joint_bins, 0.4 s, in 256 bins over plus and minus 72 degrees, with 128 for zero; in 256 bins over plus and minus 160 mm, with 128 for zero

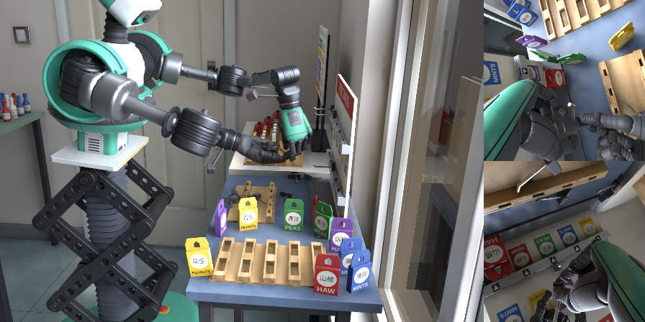R joints 78 13 -108 107 -6 -92 -15, 502 26 154, 88 -48 6, 42 71 -57, 0, tips 16 37 124, 18 53 126, 6 45 62, -11 43 56, -22 42 51. L joints 80 15 -69 80 63 -94 -10, 526 15 180, -4 51 -86, -39 78 49, 18, tips 15 -24 124, 15 -70 125, 6 -43 74, -10 -41 66, -22 -39 59. Torso joints 255. Base. Camera 528 -1213 583, -11 94 -33, 99 11 0

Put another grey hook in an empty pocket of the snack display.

128 128 128 128 128 128 128 1 128 128 128 128 128 128 128 128 128 128 128 128 128 128 128 128 128 128 128 128 128 128 12 128 119 128 128 137 128 128 128 128 128 128 128 128 128 128 128 128 128 128
